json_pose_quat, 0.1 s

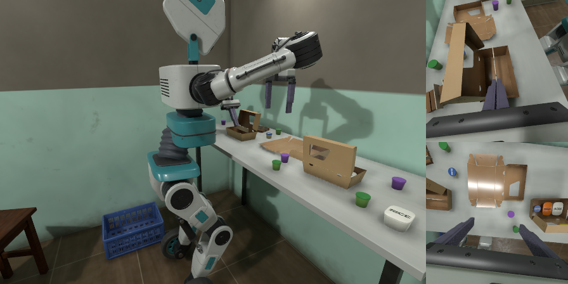R 398 -188 233, 0 0 -100, 0 -100 0, 128. L 418 209 70, 3 -57 -82, -100 -5 0, 1. Base. Camera -257 -946 390, 38 87 -31, 91 -41 -1
{"right": {"position": [0.398, -0.188, 0.233], "rotation": [0.000, -1.000, 0.000, 0.000], "gripper": 0.128}, "left": {"position": [0.418, 0.209, 0.070], "rotation": [0.207, 0.690, -0.658, 0.217], "gripper": 0.001}, "base": [0.000, 0.000, 0.000]}

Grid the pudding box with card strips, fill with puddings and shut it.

{"left": {"position": [0.418, 0.210, 0.049], "rotation": [0.210, 0.690, -0.658, 0.218], "gripper": 0.000}}
